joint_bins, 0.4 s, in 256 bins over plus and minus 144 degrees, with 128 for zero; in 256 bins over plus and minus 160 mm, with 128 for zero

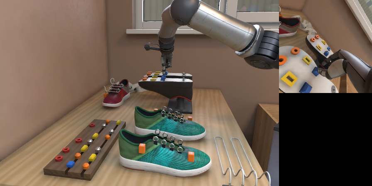R joints 122 32 -95 104 55 -36 19, 9 -617 180, 1 -1 -100, -83 -56 0, 5, tips 13 27 104, 13 52 105, 5 37 63, -8 34 56. Torso joints 744. Base. Camera 855 112 382, -66 -70 -27, -73 68 0

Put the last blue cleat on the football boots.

128 121 124 130 127 123 127 59 127 121 128 128 132 128 128 128 128 128 128 128 129 128 128 128
